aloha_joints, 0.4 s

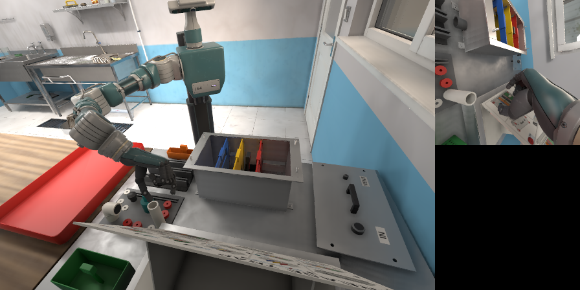R joints 81 54 -73 75 114 -66 -93, 654 -235 190, 50 4 -86, -13 99 -3, 28, tips 15 17 124, 15 76 126, 7 44 74, -10 40 66, -21 39 60. Torso joints 654. Base. Camera 1045 -152 587, -80 16 -58, 26 96 -9
[1.421, 0.943, -1.275, 1.313, 1.988, -1.146, -1.620, 0.29, 0.015, 0.017, 0.124, 0.015, 0.076, 0.126, 0.007, 0.044, 0.074, -0.010, 0.040, 0.066, -0.021, 0.039, 0.060, 0.654, 0.000, 0.000, 0.000]

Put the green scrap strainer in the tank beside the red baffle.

[1.395, 0.989, -1.267, 1.143, 1.960, -1.024, -1.635, 0.29, 0.016, 0.017, 0.124, 0.015, 0.077, 0.126, 0.007, 0.044, 0.074, -0.010, 0.040, 0.066, -0.021, 0.039, 0.060, 0.655, 0.000, 0.000, 0.000]
